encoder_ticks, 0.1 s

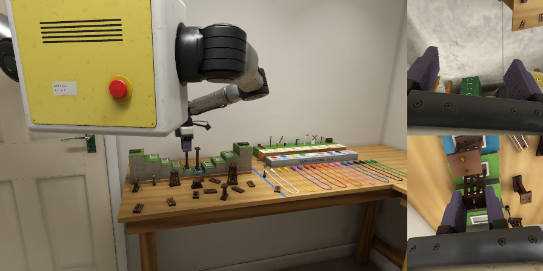R joints 80 17 -106 86 -99 72 -40, 524 -37 133, 0 -2 -100, -92 -38 0, 29. L joints 16 125 11 116 133 -98 28, 302 410 603, 0 0 -100, 0 -100 0, 94. Torso joints 652. Base. Camera -502 -285 444, 96 16 -24, 16 -99 0
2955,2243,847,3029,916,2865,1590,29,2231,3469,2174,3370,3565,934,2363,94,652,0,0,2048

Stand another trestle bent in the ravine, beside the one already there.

2956,2241,845,3028,915,2868,1591,44,2231,3469,2174,3370,3565,934,2363,94,652,0,0,2048
